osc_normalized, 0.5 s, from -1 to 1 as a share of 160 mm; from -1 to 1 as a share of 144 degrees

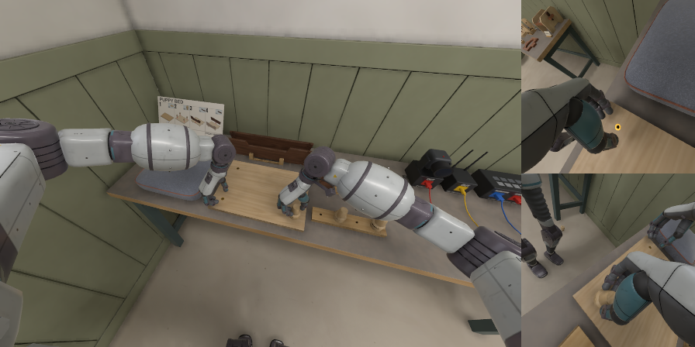R 521 -106 900, 5 -29 -96, -17 94 -29, 32, tips 19 32 153, 34 82 154, 8 86 154. L 575 231 891, 21 -19 -96, 72 -63 29, 44, tips 21 -26 153, 33 -90 155, 9 -90 155. Base. Head 5 47. Camera 131 7 1529, 67 6 -74, 9 -100 0

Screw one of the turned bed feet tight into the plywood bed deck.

[0.002, -0.006, -0.004, 0.000, 0.000, 0.000, 0.20, 0.004, -0.046, 0.000, -0.002, 0.061, 0.000, 0.003, 0.053, -0.001, 0.002, -0.001, 0.001, 0.000, 0.000, 0.000, 0.25, 0.000, 0.000, 0.000, 0.000, 0.000, 0.000, 0.000, 0.000, 0.000, 0.000, 0.000, 0.000, 0.000, 0.000]
